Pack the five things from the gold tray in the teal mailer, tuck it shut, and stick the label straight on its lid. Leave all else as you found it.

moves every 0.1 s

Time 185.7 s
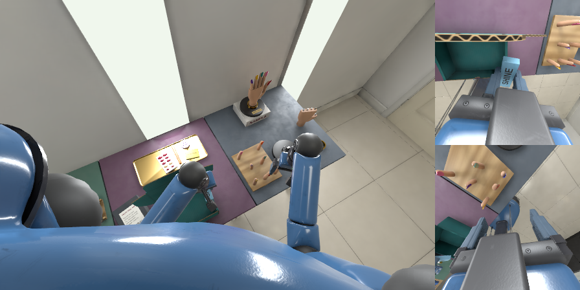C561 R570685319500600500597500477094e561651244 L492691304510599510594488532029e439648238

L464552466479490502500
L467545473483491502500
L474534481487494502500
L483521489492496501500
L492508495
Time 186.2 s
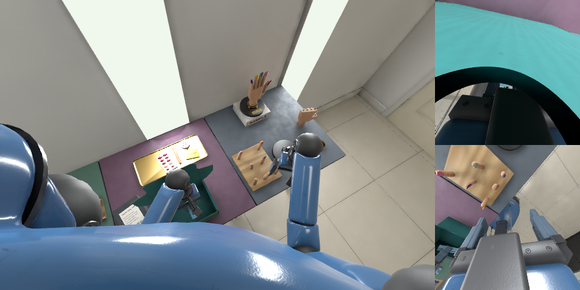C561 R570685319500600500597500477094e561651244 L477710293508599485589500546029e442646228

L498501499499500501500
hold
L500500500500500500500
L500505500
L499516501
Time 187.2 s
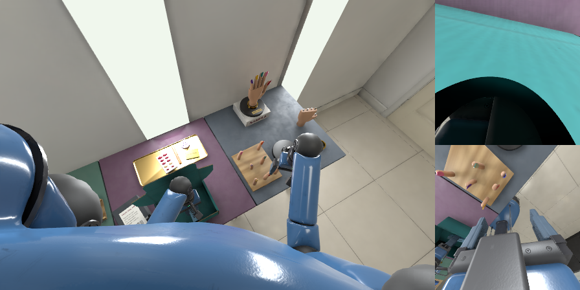C561 R570685319500600500597500477094e561651244 L477729293507599485589500545029e444647231

L500516500
L500510500500500500510
L500505499
L500502499
hold
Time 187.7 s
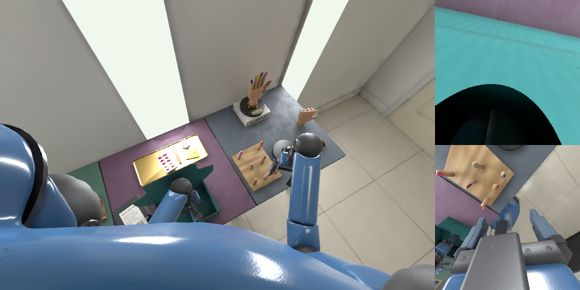C561 R570685319500600500597500477094e561651244 L477733293507599485589500546039e445647232

hold
hold
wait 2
L500486500
L501471500
L502461501501500500500
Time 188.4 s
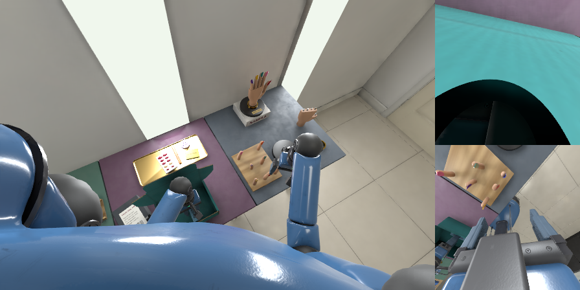C561 R570685319500600500597500477094e561651244 L477727293507599485589500545039e444647230

L506454503503500500540
L516447507506500500540
L527443513510500501540
L538445521513501501540
L547448531515501501528
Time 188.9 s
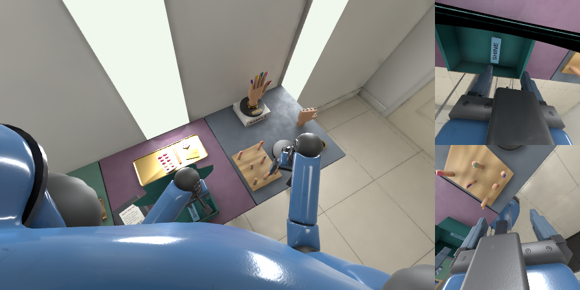C561 R571685320500600500597500477094e561651244 L488698299506600500589494544071e438647235

L548453542514501500500
L545460551512501499500
L539469560508502498500
L531478566504503499500
L519490569500503500500
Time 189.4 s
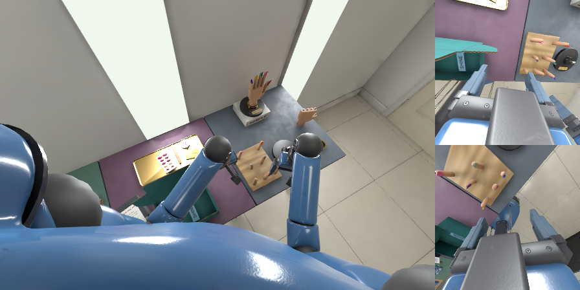C561 R570685319500600500597500477094e561651244 L511678329508598519591486540084e458651262

L508502569495504501500
L495516565490505503500
L483527558486505504500
L471536547484505504500
L462542535485506503500
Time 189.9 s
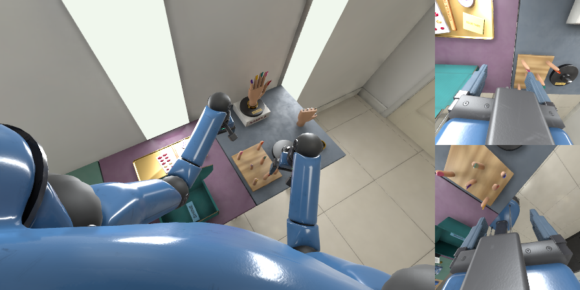C561 R570685319500600500597500477094e561651244 L506688362503600497594498533084e471643292

L454548521487505501500
L448553510490505499500
L447555500493504498500
L450552493496503497500
L460542491498503497500
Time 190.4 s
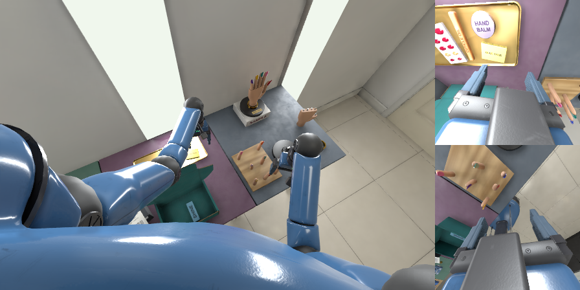C561 R571685319500600500597500477094e561651244 L480716368504598479597502525084e464639304

L472531491500502497500
L485517494
hold
hold
L500500500
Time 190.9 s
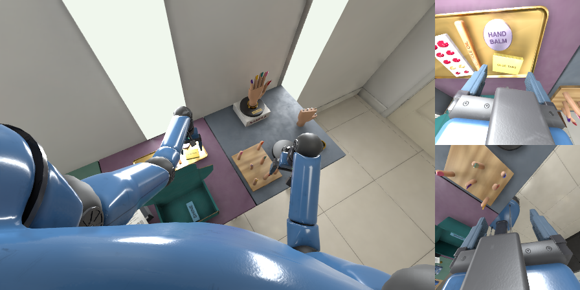C561 R570685319500600500597500477094e561651244 L472724366506598479597499523084e460639303

hold
L500501500
L499508499499500500500
L499516499499501501500
L500519499
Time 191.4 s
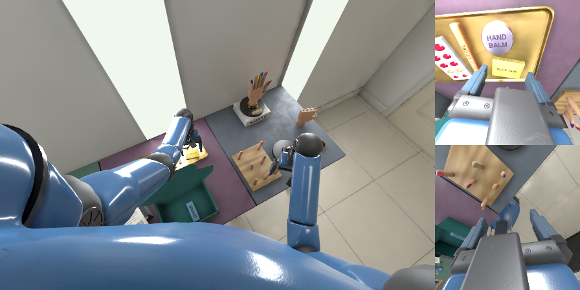C561 R570685319500600500597500477094e561651244 L472729365505597478597500522084e461638306

L500518500500500500483
L500511500
hold
hold
hold
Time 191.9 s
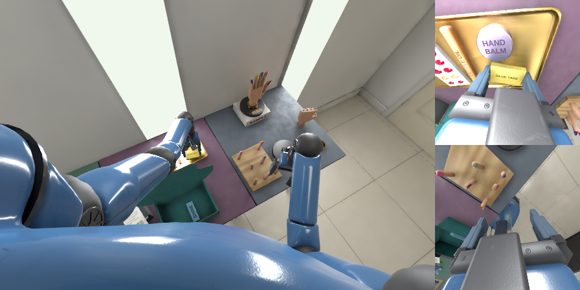C561 R570685319500600500597500477094e561651244 L472733365505597478597500523069e461635310

hold
L500500500
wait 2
L501488502
L502475505499501500500
L505464514498503499500
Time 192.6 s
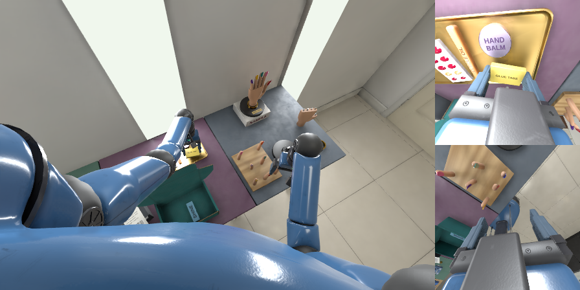C561 R570685319500600500597500477094e561651244 L472728366505597477598500522069e461636308

L509455525497506497500
L513448535496508496500
L517443541496510495500
L523441540499512495500
L526442533503513495500
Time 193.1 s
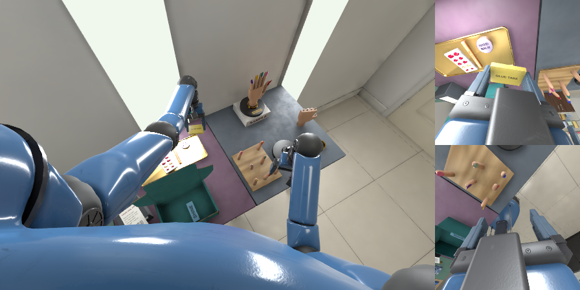C561 R570685319500600500597500477094e561651243 L481699385508596472600493505069e465621325

L527451519507512496500
L528460506510511497500
L528469494512512499500
L529474486515512500500
L529478479517512501500
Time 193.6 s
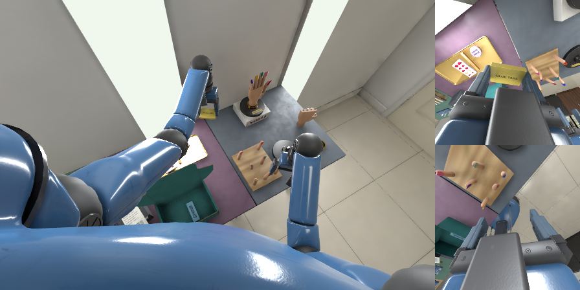C561 R570685319500600500597500477094e561651244 L496677388507599490598491480069e471628317

L530482468518514502500
L531484459519515503500
L528488448518516503500
L524492437516518504500
L516498429513518505500
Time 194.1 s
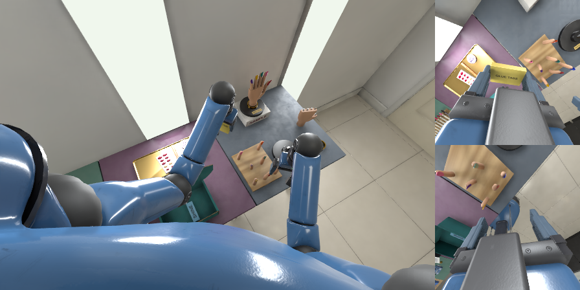C561 R570685319500600500597500477094e561651244 L512669364504597523587508451069e472645288

L507504426509517506500
L496511425505515506500
L486516426501514507500
L475522431497513507500
L465527436493512508500
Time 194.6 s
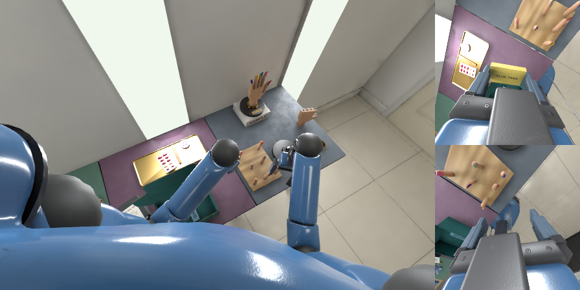C561 R570685319500600500597500477094e561651244 L509675324500595530568522430069e454652258

L456533442490511508500
L449537449488509508500
L444539457487507508500
L442540463486507508500
L442540468485506508500
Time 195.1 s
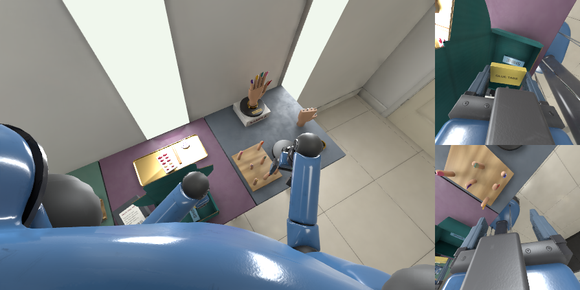C561 R571685319500600500597500477094e561651244 L481695298489599509551513415069e433646234

L444538471485505507500
L454531478488504506500
L467522485491503505500
L481512492
L493504498499500501500
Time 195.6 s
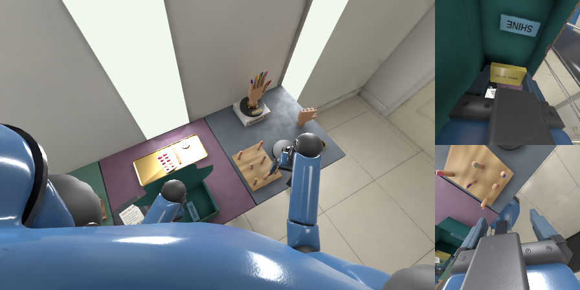C561 R570685319500600500597500477094e561651244 L459710287480598490545500411069e438642220

hold
hold
L500512501
L499525500
L499532500
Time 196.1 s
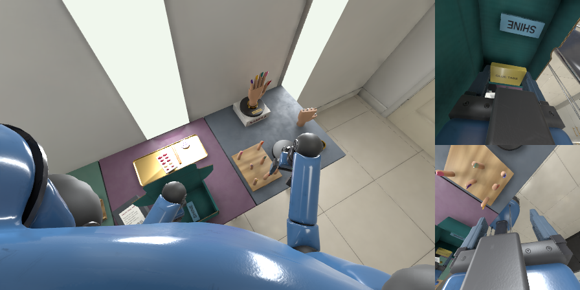C561 R570685319500600500597500477094e561651244 L458716287480597490545500411069e439642221

L500535500
L501531500
L500524500
L500517500
L500512500500499500509
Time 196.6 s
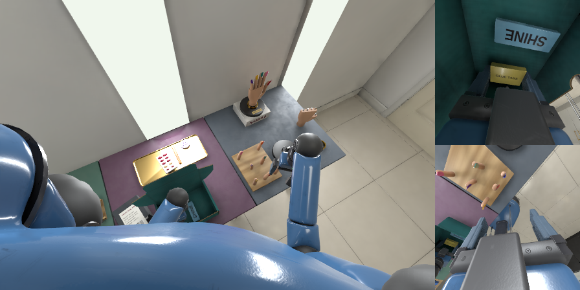C561 R570685319500600500597500477094e561651244 L458731287480597490545500411069e441644225

L500507500
hold
hold
hold
hold
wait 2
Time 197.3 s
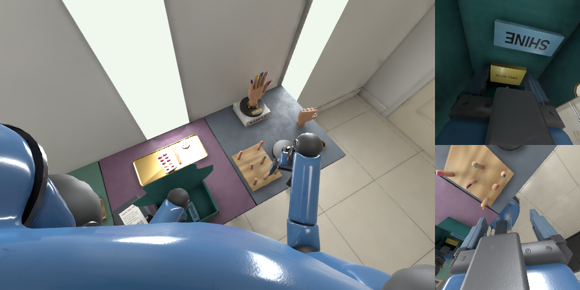C561 R570685319500600500597500477094e561651244 L458733287480597490546500411078e441644226

L501487500
L501474500
L505464500501500500500
L511458500502500500460
L524459499505500500460
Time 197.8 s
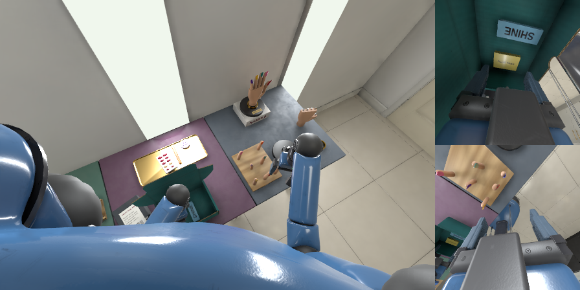C561 R570685319500600500597500477094e561651244 L462716287480598492546503411078e437643223

L538463500507499499460
L549470501508499499500
L556477503509498498500
L561480508509496497460
L568481516509494497473
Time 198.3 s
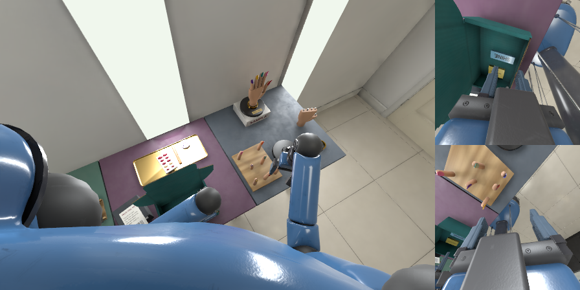C561 R571685319500600500597500477094e562651244 L492701289483598508550516415038e430647243

L567483527508492496500
L557486539505490495500
L544490552501487495500
L533493563497484495500
L521496569495481495500
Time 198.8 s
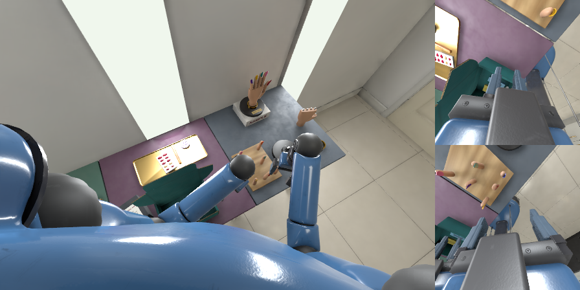C561 R570685320500600500597500477094e561651244 L517695317488599508571514431027e459651262

L510498573493479496500
L498501573491477497500
L485503571490475499500
L472506564490473501500
L459510554491472503500
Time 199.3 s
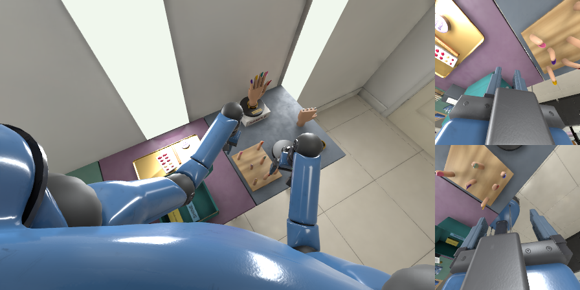C561 R570685319500600500597500477094e561651244 L510697354491598484595504470027e475643291

L447516543493472504500
L438523531495472504500
L433528518497473504500
L431532508499474504500
L432534501500476503500
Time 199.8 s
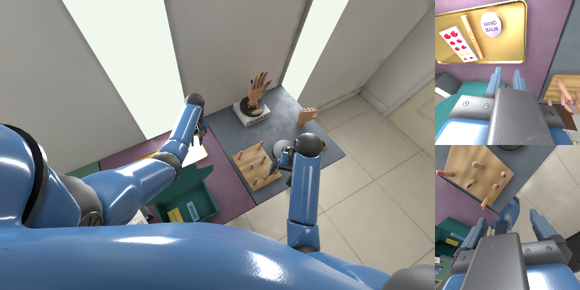C561 R570685319500600500597500477094e561651244 L476711367496596473597510521027e465637306

L435535496501478502500
L444531494502481501500
L459524494502486501500
L475515496502492501500
L490507497
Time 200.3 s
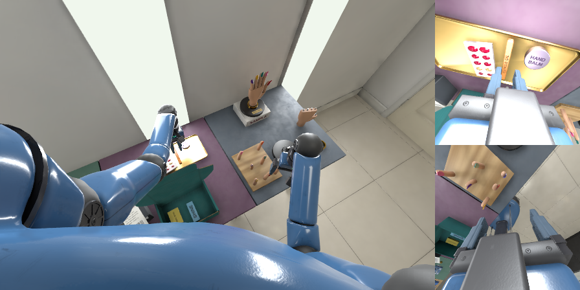C561 R571685319500600500597500477094e561651244 L453724366502597475588510546027e454638306

L498502498
hold
hold
hold
L499509499500501500500
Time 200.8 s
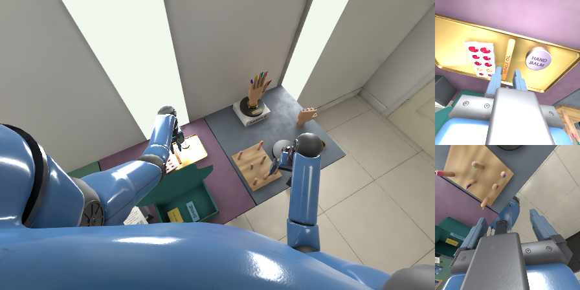C561 R570685319500600500597500477094e561651244 L453724365501597475588510546027e454638305

L498517498
L497519498500501500500
L498517499500501500484
L499510499
hold
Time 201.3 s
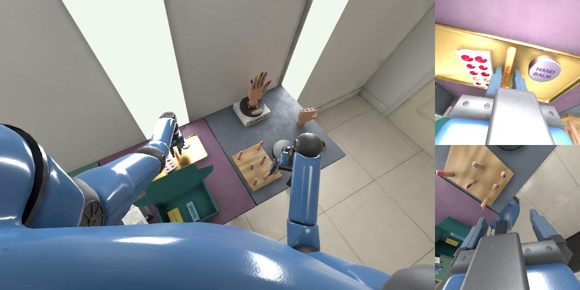C561 R570685319500600500597500477094e561651244 L452733364501597475589510544019e453635310

hold
hold
hold
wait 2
L501489502
L502477507500500501500
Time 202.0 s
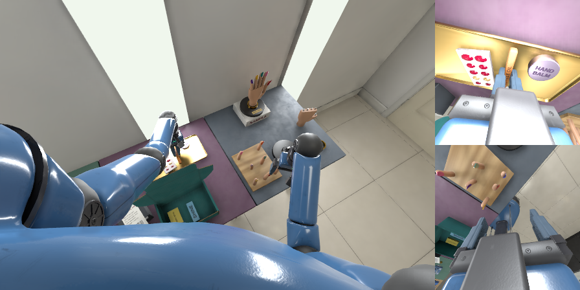C561 R570685319500600500597500477094e561651244 L452731365501597475589510544013e453636309

L504466518500500503500
L507458530500501504500
L510452542500501506500
L512449548500501509500
L513444548502501512500
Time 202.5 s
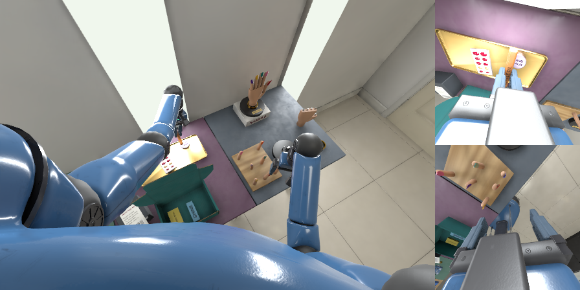C561 R571685319500600500597500477094e561651244 L456707383491597476588519543013e458626322

L513442542506502515500
L511446527509503517500
L509451512512502517500
L507455501514502517500
L504458492515503519500
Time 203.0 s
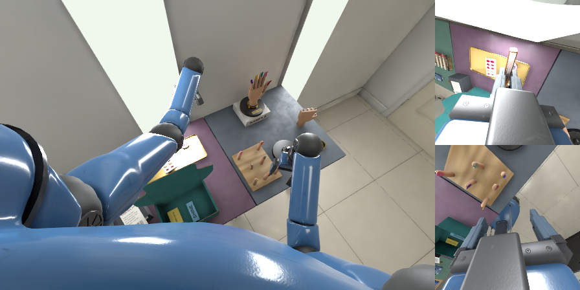C561 R570685319500600500597500477094e561651244 L462678396461592495581537546013e468625321

L502460484516503520500
L499460473518503521500
L495458462520504523500
L487459450519503523500
L479462440518502521500
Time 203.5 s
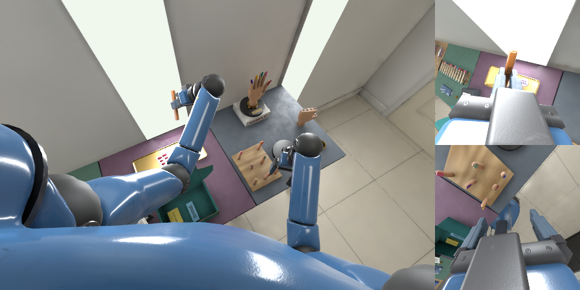C561 R570685319500600500597500477094e561651244 L460655379429566527567549556013e471642294

L472470435516501517500
L467478433513500514500
L465486432510499511500
L464493432507499508500
L463501433506499505500
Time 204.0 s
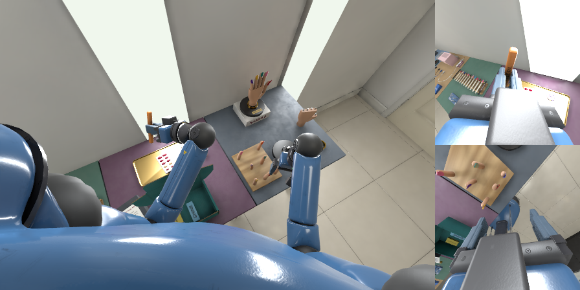C561 R570685319500600500597500477094e561651244 L446644347418541540557548567013e454652257

L464509433505498502500
L466518433503498498500
L468526434501498495500
L474535435498498491500
L482543437496498487500
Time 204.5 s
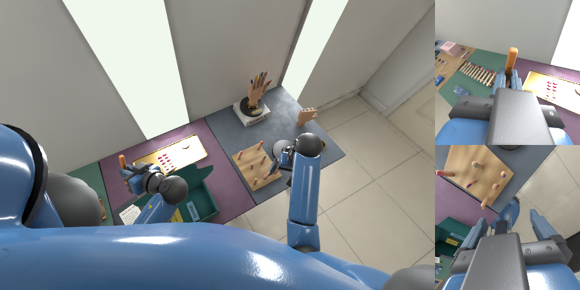C561 R570685320500600500597500477094e561651244 L427655308419544540557541571013e427639220

L494547443494498482500
L508549450492498478500
L523548460489499476500
L537546470486501475500
L551545483484502473500
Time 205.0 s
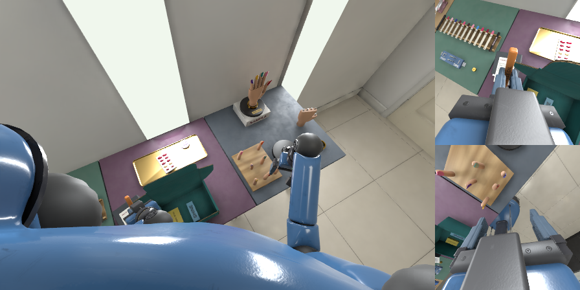C561 R571685319500600500597500477094e562651244 L434681283443577529570527566013e401625223

L563543495482503472500
L569539509483505474500
L569535522485507476500
L565532532487508479500
L560529538488508481500
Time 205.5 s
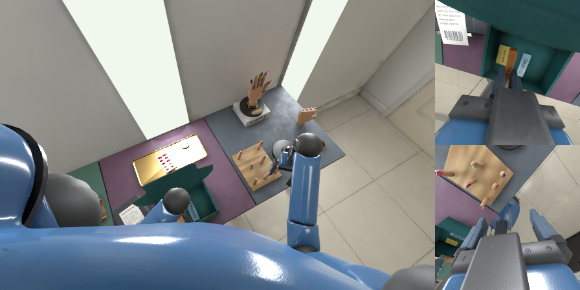C561 R570685320500600500597500477094e561651245 L468702290485599506584510553013e428641224

L549522535491507485500
L536515527494505489500
L521508516497503493500
L508502506499501497500
hold
